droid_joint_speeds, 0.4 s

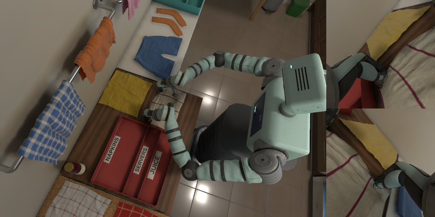R joints 62 33 -50 88 55 -92 86, 604 -92 14, 0 0 -100, 100 0 0, 0, tips 13 32 106, 18 41 105, 4 40 106. L joints 59 30 -45 86 53 -92 82, 612 96 13, 0 0 -100, -100 0 0, 0, tips 13 -34 105, 18 -40 104, 3 -41 106. Torso joints 202. Base. Camera 501 429 1024, 4 -38 -92, -95 -31 8

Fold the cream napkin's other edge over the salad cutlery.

[0.00, 0.01, 0.01, 0.02, 0.01, -0.02, 0.01, 1.00, 0.012, 0.085, -0.052, -0.010, -0.054, -0.039, 0.003, -0.030, -0.018, 0.00, 0.00, 0.00, 0.00, 0.00, -0.01, 0.00, 1.00, 0.011, -0.057, -0.045, -0.006, 0.041, -0.029, 0.004, 0.023, -0.013, 0.000, 0.000, 0.000, 0.000]
